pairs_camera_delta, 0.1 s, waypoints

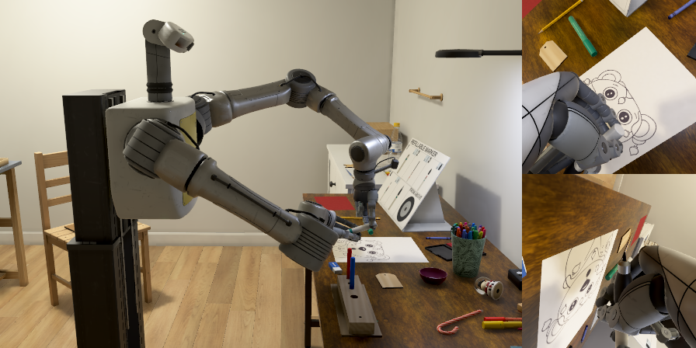R 293 194 1594, 91 34 24, -23 -7 97, 0, tips 18 46 133, 25 58 136, 6 52 134, -11 59 131. L 339 156 1589, 3 96 -27, -6 -27 -96, 12, tips 16 -35 134, 25 -62 135, 7 -64 135, -11 -46 60. Base. Camera 622, -1 -97 -23

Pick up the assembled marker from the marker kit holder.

R: position x=+5 y=-9 z=+3 rotation rx=-0.6 ry=-0.8 rz=+3.5 grip=+18 thumb thumb_x=-3 thumb_y=-18 thumb_z=+1 index index_x=+0 index_y=+12 index_z=+0 middle middle_x=+0 middle_y=+11 middle_z=+0 ring ring_x=+0 ring_y=+11 ring_z=+0 | L: position x=+7 y=-7 z=+3 rotation rx=-0.2 ry=-0.4 rz=+1.8 grip=-12 thumb thumb_x=+1 thumb_y=-16 thumb_z=-5 index index_x=-1 index_y=+7 index_z=-3 middle middle_x=-1 middle_y=+8 middle_z=-3 ring ring_x=+0 ring_y=+1 ring_z=+1 | base forward=+0 left=-1 turn_left=+0.0
